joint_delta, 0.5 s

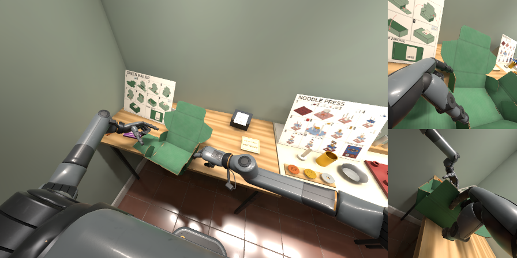R joints 47 49 -84 103 -46 2 95, 439 89 893, 21 43 -88, 17 87 47, 30, tips 17 14 123, 26 78 125, 6 44 75, -13 40 67. L joints 0 46 15 82 104 -78 -5, 489 401 903, -15 -83 -54, -99 13 8, 71, tips 17 13 122, 29 -105 124, 6 -44 75, -13 -40 67. Torso joints 699. Head 18 47. Camera 126 25 1453, 65 21 -73, 31 -95 0

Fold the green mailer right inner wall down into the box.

R503501498501501499502501t500501500i500500500m500500500r500501500 L462499427559365626451499t500499501i500500500m500500500r500500500 T499
